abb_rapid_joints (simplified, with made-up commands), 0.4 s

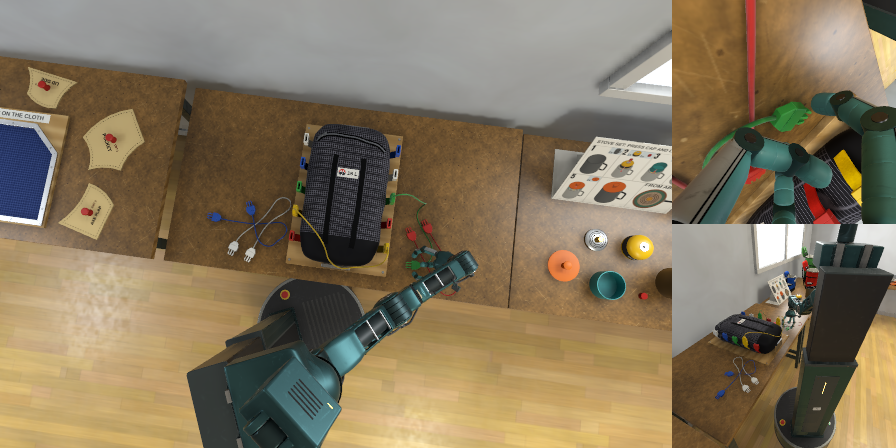R joints -16 41 48 0 -89 -148, 483 165 16, -62 19 -77, -73 22 64, 52, tips 0 30 106, 32 18 153, -32 18 153. Torso joints 676. Base. Camera 205 205 1524, 2 12 -99, 96 -28 -1
MoveAbsJ [-15.6,41.2,48.0,0.1,-89.2,-147.6], v10, fine, tool0;
g_MoveTo 51.8;
Set_thumb [0.0,29.5,106.4];
Set_index [31.7,18.3,152.7];
Set_middle [-31.6,18.3,152.6];
Set_torso [676.1];
Set_base [0.0,0.0,0.0];

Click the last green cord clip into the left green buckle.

MoveAbsJ [-15.5,41.5,45.7,0.0,-87.3,-147.2], v30, fine, tool0;
g_MoveTo 51.7;
Set_thumb [0.0,29.4,106.4];
Set_index [31.3,18.1,152.6];
Set_middle [-31.0,18.1,152.4];
Set_base [-0.1,0.0,0.0];
